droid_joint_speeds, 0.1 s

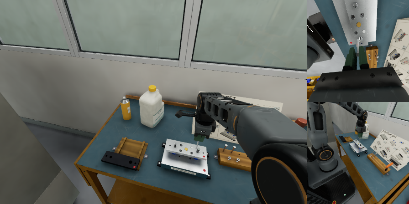R joints -8 5 111 0 64 103, 438 52 216, 0 -1 -100, 100 -9 0, 11. Torso joints 424. Base. Camera 26 182 687, 79 14 -59, 17 -99 0

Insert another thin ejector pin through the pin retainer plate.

[-0.07, 0.09, 0.14, 0.00, -0.22, 0.07, 0.92, 0.000, 0.000, 0.000, 0.00]
